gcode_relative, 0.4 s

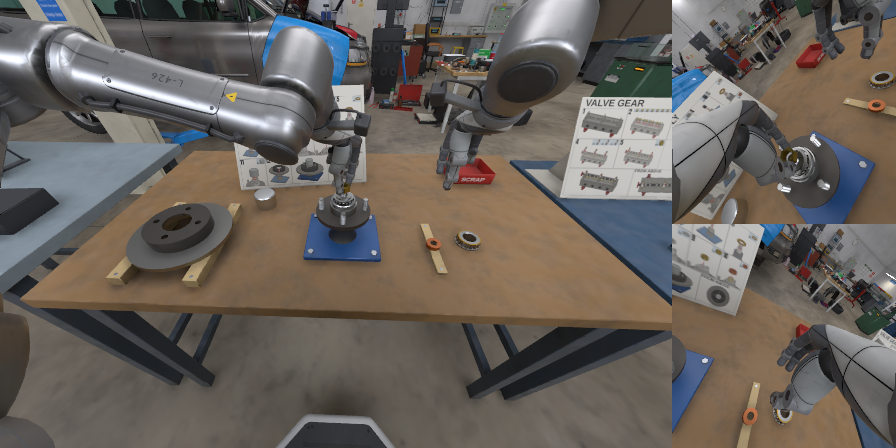R 549 -208 183, 0 2 -100, 97 -26 0, 42, tips 14 22 134, 26 80 135, 7 80 135, -11 43 71. L 549 -2 159, 0 0 -100, -91 42 0, 10, tips 15 -31 134, 19 -65 135, 7 -48 68, -12 -47 60. Base. Camera 139 2 415, 74 3 -67, 3 -100 0

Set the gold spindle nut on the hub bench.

T1 G91 G1 X-0.1 Y45.2 Z0.0 A0.4 B-0.4 C0.4 S42.0
T2 G91 G1 X28.0 Y26.5 Z26.1 A0.0 B0.0 C0.0 S0.0
